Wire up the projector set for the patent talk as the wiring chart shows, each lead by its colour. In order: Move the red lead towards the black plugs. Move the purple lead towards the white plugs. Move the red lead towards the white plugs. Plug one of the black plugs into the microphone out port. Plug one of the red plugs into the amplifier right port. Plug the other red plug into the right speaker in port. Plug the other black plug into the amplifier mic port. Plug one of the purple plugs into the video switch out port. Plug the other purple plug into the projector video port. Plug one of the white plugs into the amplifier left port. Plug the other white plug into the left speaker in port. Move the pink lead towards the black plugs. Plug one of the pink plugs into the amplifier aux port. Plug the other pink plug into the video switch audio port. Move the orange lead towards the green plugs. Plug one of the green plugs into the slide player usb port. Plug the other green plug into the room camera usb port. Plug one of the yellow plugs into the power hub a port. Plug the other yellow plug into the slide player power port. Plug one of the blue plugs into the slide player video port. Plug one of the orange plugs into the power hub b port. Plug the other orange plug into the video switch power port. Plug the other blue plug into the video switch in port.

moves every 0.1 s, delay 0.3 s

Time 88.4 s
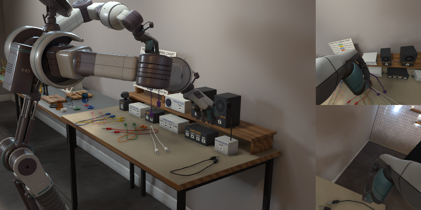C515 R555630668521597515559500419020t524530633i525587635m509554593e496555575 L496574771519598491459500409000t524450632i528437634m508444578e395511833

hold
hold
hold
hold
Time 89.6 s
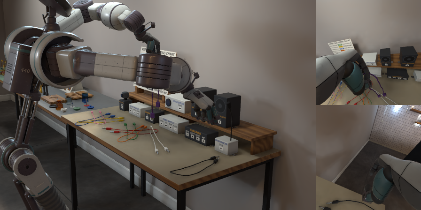C515 R555630668521596515559500419020t524530633i525587635m509554593e496555575 L500575772519598491459500409000t524450632i528437634m508444578e397512832

L550528510500502499500e528518488
L538541505
L517554499
L498560493500501498500
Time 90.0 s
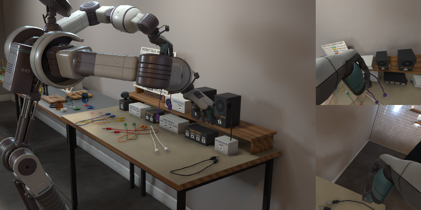C515 R555630668521597515558500419020t524530633i525587635m509554593e496555575 L520582776518598491457499410000t524450632i528437634m508444578e408518828

L486562489501502498500
L482561488
L479560486500501500500
L477558484e505527503
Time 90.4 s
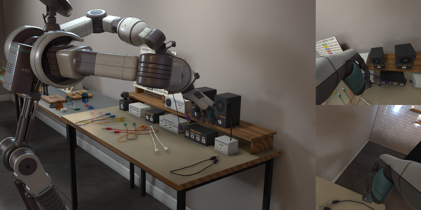C515 R555630668521597515559500419020t524530633i525587635m509554593e497554575 L523604774519598491455500410000t524450632i528437634m508444578e414529828

L474556482500501500500e505526502
L471555480e506527500
L469552479500501500500
L468551478
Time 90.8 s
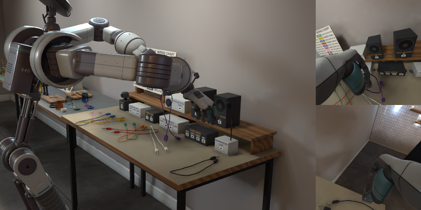C515 R555630668521597515559500419020t524530633i525587635m509554593e496555575 L514628768519598491454500411000t524450632i528437634m508444578e416541829

L467551477500501501500
L467550476500502500500
L465548475
L463546475500501500500
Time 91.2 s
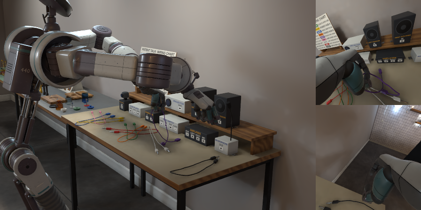C515 R555630668521597515559500419020t524530633i525587635m509554593e496555575 L501649759519598490453500412000t524450632i528437634m508444578e418553828

L461543473
L459541472500501501500
L458540471
L460538472500501500500
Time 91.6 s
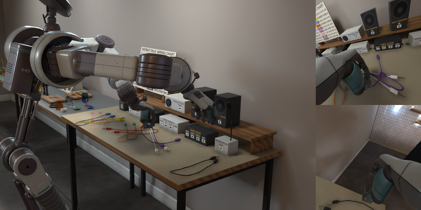C515 R555630668521597515559500419020t524530633i525587635m509554593e496555575 L487667749519598490452500412000t524450632i528437634m508444578e421567825

L464534475500501500500e508532485
L470528479
L479520485
L487513491
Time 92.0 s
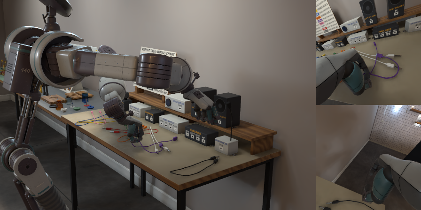C515 R555630668521597515559500419020t524530633i525587635m509554593e496555575 L471682738519598490450500413000t524450632i528437634m508444578e424582820

L494506497
L498502499500501500500
hold
hold
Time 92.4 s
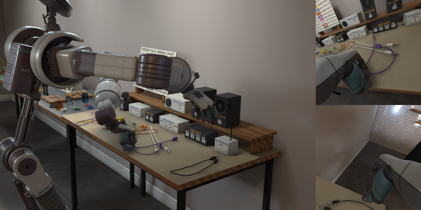C515 R555630668521597515559500419020t524530633i525587635m509554593e496555575 L464688734518598490450500413000t524450632i528437634m508444578e425588816

hold
hold
hold
Lt504479486i504519486m500500501
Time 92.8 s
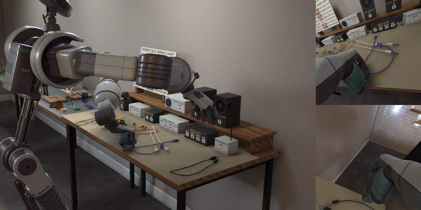C515 R555630668521597515559500419020t524530633i525587635m509554593e496555575 L464688734518598490450500414000t524450632i528437634m508444578e425588816

Lt502494495i501503495m500501506
Lt500512502i498484501m500499509
Lt500520502i497477502m500501512
Li497479503m500502506
Lt500512501m500501505
Li499497500m500500503
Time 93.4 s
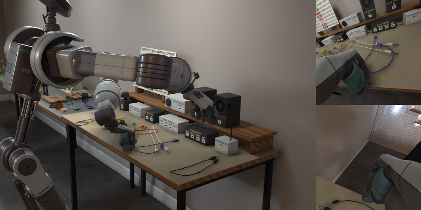C515 R555630668521597515559500419020t524530633i525587635m509554593e496555575 L464688734518598490450500414000t524454632i528430633m508444585e425588816

Lt500501500
Lm500500501
hold
hold
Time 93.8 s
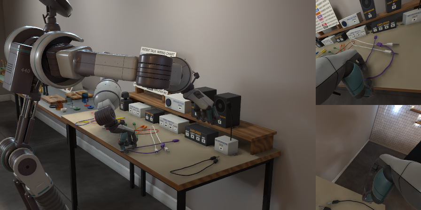C515 R555630668521597515559500419020t524530633i525587635m509554593e496555575 L464688734518598490450500414020t524470634i525413635m508446593e425588816

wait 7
L500499500
hold
L500498500
L500495500
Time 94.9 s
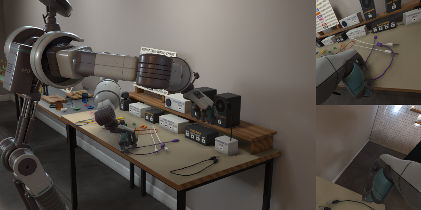C515 R555630668521597515559500419020t524530633i525587635m509554593e496555575 L464688734518598489450500414020t524470634i525413635m508446593e425587816

L500487500
L500476500
L500469500
L500467501
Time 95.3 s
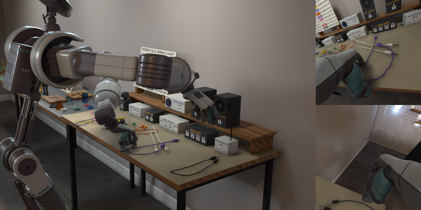C515 R555630668521597515559500419020t524530633i525587635m509554593e496555575 L464686734519598489450500414020t524470634i525413635m508446593e425586817

L500473500
L500481500
L500489500
hold
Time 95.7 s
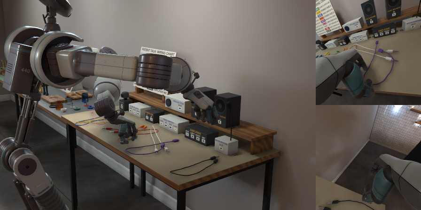C515 R555630668521597515559500419020t524530633i525587635m509554593e496555575 L464674734519598489450500414020t524470634i525413635m508446593e425579819

R500500500
hold
hold
R498501505500499500500t500502500i500498500 L498499504500499500500
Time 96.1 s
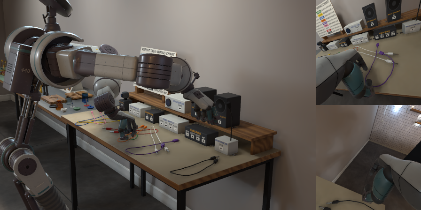C515 R555630668521597515559500419020t524530633i525587635m509554593e496555575 L464671734518598490450500414020t524470634i525413635m508446593e425577820

R496504511500498500500t500505500i500495500 L496497511500497500500
R492507522499496500500i500495500 L491494522500495500500
R488510531499493500500i501495500e516496523 L487491533500492500500
R484513543499491501500t500502500i501496500e521495530 L482488544500490500500
R481515550500490501500e523498535 L479485551500488500500
